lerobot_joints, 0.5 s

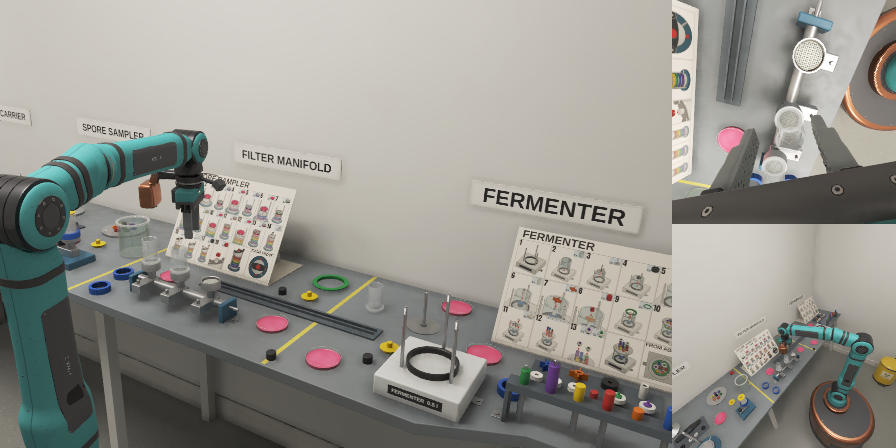R joints -34 -8 102 0 86 -104, 484 289 217, 0 0 -100, -67 -74 0, 56. Base. Camera -167 -1050 745, 62 72 -33, 76 -64 3
{"j1.pos": -34.2, "j2.pos": -8.2, "j3.pos": 102.1, "j4.pos": 0.2, "j5.pos": 85.9, "j6.pos": -103.7, "grip.pos": 51, "forward.pos": 0.0, "left.pos": 0.0, "turn_left.pos": 0.0}

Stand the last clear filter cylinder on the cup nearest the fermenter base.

{"j1.pos": -17.0, "j2.pos": -1.5, "j3.pos": 96.1, "j4.pos": 0.1, "j5.pos": 85.3, "j6.pos": -120.4, "grip.pos": 51, "forward.pos": 0.0, "left.pos": 0.0, "turn_left.pos": 0.0}
